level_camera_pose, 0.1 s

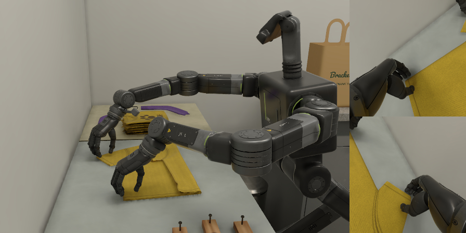R -267 558 1250, -2 100 0, -74 -1 -67, 36, tips 15 21 124, 21 72 126, 4 72 125, -12 73 122, -28 75 109. L -137 558 974, -1 100 0, 98 1 18, 30, tips 15 -25 124, 21 -69 125, 4 -70 125, -13 -70 121, -28 -72 109. Base. Camera 587, 0 31 95, 100 -1 0
R433639563498600500426499433036t500500500i500500500m500500500r500500500l500500500 L466639493499600500598501518030t500500500i500500500m500500500r500500500l500500500 B500500500

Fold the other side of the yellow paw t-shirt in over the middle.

R433641562498600500426499433035 L466641494498600499598502519030
